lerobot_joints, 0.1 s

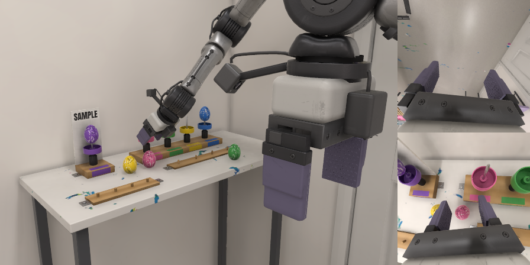R joints -9 61 -37 96 -4 -65 -63, 320 -564 99, 34 -62 -71, -88 -48 1, 57. L joints 38 51 -58 115 -123 92 -18, 423 254 262, 1 0 -100, -96 -29 -1, 94. Torso joints 634. Base. Camera 665 493 396, -43 -87 -25, -90 44 0
{"right_j1.pos": -9.3, "right_j2.pos": 61.3, "right_j3.pos": -37.3, "right_j4.pos": 95.9, "right_j5.pos": -3.7, "right_j6.pos": -64.9, "right_j7.pos": -62.7, "right_grip.pos": 60, "left_j1.pos": 38.2, "left_j2.pos": 50.6, "left_j3.pos": -58.5, "left_j4.pos": 115.3, "left_j5.pos": -122.6, "left_j6.pos": 91.7, "left_j7.pos": -17.8, "left_grip.pos": 100, "t1.pos": 633.9, "forward.pos": 0.0, "left.pos": 0.0, "turn_left.pos": 0.0}

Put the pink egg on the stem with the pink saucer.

{"right_j1.pos": -7.3, "right_j2.pos": 59.1, "right_j3.pos": -37.9, "right_j4.pos": 93.7, "right_j5.pos": -4.8, "right_j6.pos": -64.0, "right_j7.pos": -63.9, "right_grip.pos": 61, "left_j1.pos": 38.2, "left_j2.pos": 50.6, "left_j3.pos": -58.5, "left_j4.pos": 115.3, "left_j5.pos": -122.6, "left_j6.pos": 91.6, "left_j7.pos": -17.8, "left_grip.pos": 100, "t1.pos": 634.0, "forward.pos": 0.0, "left.pos": 0.1, "turn_left.pos": 0.0}
